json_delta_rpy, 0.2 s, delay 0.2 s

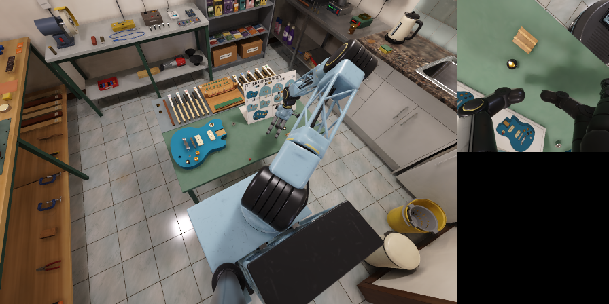R 533 -531 86, -2 4 -100, -47 88 4, 27, tips 0 -26 158, 30 124 157, 0 24 160, -30 125 157. Camera -2 172 1110, 43 -23 -87, -48 -88 0

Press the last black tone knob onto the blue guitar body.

{"arm": {"position": {"x": -1.8, "y": -12.6, "z": -22.5}}}
